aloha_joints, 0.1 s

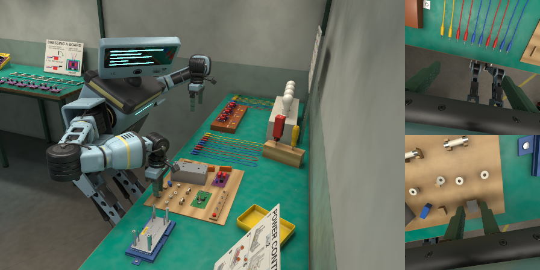R joints 128 71 -100 130 91 -86 59, 392 -309 30, 0 0 -100, 0 -100 0, 28. L joints 141 51 -78 126 118 -104 80, 364 208 211, 1 1 -100, 0 -100 -1, 110. Torso joints 367. Base. Camera 828 -1160 732, -27 86 -43, 95 31 4
[2.462, 0.892, -1.368, 2.204, 2.052, -1.817, 1.396, 1.00, 2.242, 1.233, -1.753, 2.267, 1.583, -1.509, 1.026, 0.25, 0.367, 0.000, 0.000, 0.000]

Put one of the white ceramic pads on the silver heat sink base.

[2.462, 0.892, -1.368, 2.204, 2.052, -1.817, 1.396, 1.00, 2.227, 1.232, -1.759, 2.265, 1.565, -1.496, 1.027, 0.25, 0.367, 0.000, 0.000, 0.000]
